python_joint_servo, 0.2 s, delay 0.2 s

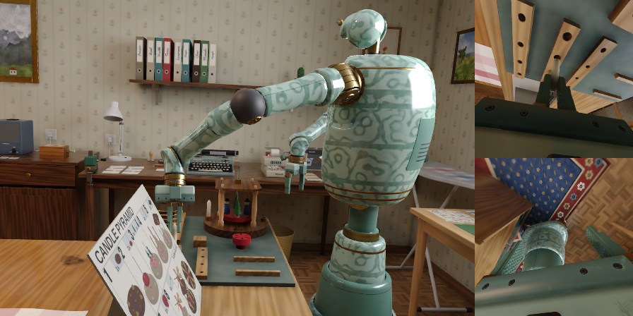R joints 75 36 -114 100 -132 71 -126, 370 -173 85, 0 1 -100, 0 -100 -1, 110. L joints 60 69 -93 69 101 -88 -8, 306 610 104, -31 26 -91, -65 -76 0, 12. Torso joints 454. Base. Camera -486 1351 483, 61 -78 -15, -78 -62 5
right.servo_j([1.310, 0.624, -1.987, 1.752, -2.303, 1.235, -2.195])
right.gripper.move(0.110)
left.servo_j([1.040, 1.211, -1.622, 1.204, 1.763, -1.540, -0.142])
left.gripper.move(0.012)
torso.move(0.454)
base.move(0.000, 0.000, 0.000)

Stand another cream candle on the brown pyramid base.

left.servo_j([1.162, 1.124, -1.590, 1.250, 1.856, -1.783, 0.065])
left.gripper.move(0.000)
